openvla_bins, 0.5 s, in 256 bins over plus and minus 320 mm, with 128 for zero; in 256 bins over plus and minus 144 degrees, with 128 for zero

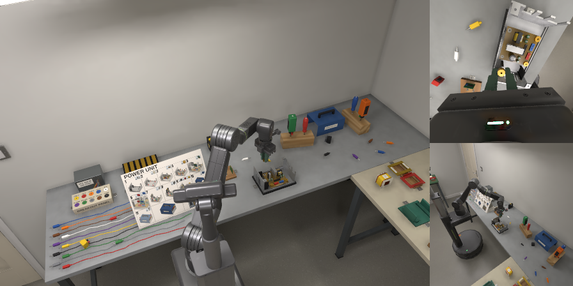R 270 85 1846, 7 74 67, 64 48 -60, 16. Base. Camera 1470, -8 -74 -67

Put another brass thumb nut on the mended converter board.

131 150 148 128 128 127 0 128 128 128
